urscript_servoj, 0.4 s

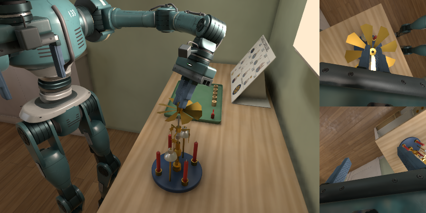R joints 128 56 -100 116 -61 100 -120, 362 -229 404, 0 0 -100, 0 100 0, 110. L joints 92 18 -87 57 115 -85 110, 564 41 283, -15 -44 -89, -95 33 0, 14. Torso joints 498. Base. Camera 815 -423 598, -48 70 -53, 83 56 -1
servoj([2.2419, 0.9769, -1.7501, 2.0164, -1.0699, 1.7524, -2.0894]) # right
rq_move(0) # right
servoj([1.6062, 0.3128, -1.5126, 0.9956, 2.0148, -1.4773, 1.9177]) # left
rq_move(223) # left
set_torso([0.498])
set_base([0.000, 0.000, 0.0000])

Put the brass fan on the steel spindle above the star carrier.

servoj([1.5934, 0.3261, -1.5131, 1.0174, 2.0106, -1.4498, 1.9555]) # left
rq_move(255) # left
set_base([0.000, 0.000, -0.0002])
